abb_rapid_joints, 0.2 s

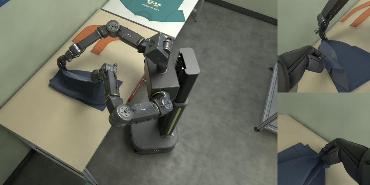R joints 104 41 -116 75 -108 40 -104, 707 -255 910, 19 29 -94, 92 -39 7, 0, tips 14 42 101, 20 50 106, 4 46 106, -11 40 103, -24 41 92. L joints 123 27 -98 116 88 -63 61, 435 -34 1043, 0 -1 -100, -82 57 0, 0, tips 17 -41 101, 20 -52 107, 4 -42 104, -10 -41 103, -24 -43 92. Torso joints 620. Base. Camera 324 744 2158, -10 -51 -86, -99 12 5
T_ROB_R: MoveAbsJ [103.7,41.2,-116.1,74.6,-108.0,40.5,-103.6], vmax, fine, tool0;
T_ROB_R: g_MoveTo 0.0;
T_ROB_R: Set_thumb [13.9,42.2,100.6];
T_ROB_R: Set_index [20.3,50.1,106.2];
T_ROB_R: Set_middle [4.1,45.9,106.1];
T_ROB_R: Set_ring [-10.8,40.1,102.7];
T_ROB_R: Set_little [-23.7,41.5,91.9];
T_ROB_L: MoveAbsJ [123.2,26.6,-97.6,116.0,88.0,-62.9,60.8], vmax, fine, tool0;
T_ROB_L: g_MoveTo 0.0;
T_ROB_L: Set_thumb [17.5,-40.7,100.8];
T_ROB_L: Set_index [19.7,-52.1,106.6];
T_ROB_L: Set_middle [3.6,-41.7,103.6];
T_ROB_L: Set_ring [-10.4,-40.8,102.6];
T_ROB_L: Set_little [-23.5,-42.5,92.0];
Set_torso [619.5];
Set_base [0.0,0.0,0.0];

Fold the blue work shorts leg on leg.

T_ROB_R: Set_thumb [16.7,62.2,88.3];
T_ROB_R: Set_index [16.6,29.2,97.0];
T_ROB_R: Set_middle [4.1,36.1,100.1];
T_ROB_R: Set_ring [-10.7,40.5,102.5];
T_ROB_R: Set_little [-23.6,41.9,91.9];
T_ROB_L: MoveAbsJ [123.0,27.6,-97.7,116.0,88.1,-62.9,59.7], vmax, fine, tool0;
T_ROB_L: Set_thumb [17.1,-61.4,88.3];
T_ROB_L: Set_index [16.1,-28.5,96.5];
T_ROB_L: Set_middle [4.0,-36.7,100.7];
T_ROB_L: Set_ring [-10.4,-41.4,102.5];
Set_base [-0.1,-0.1,0.0];
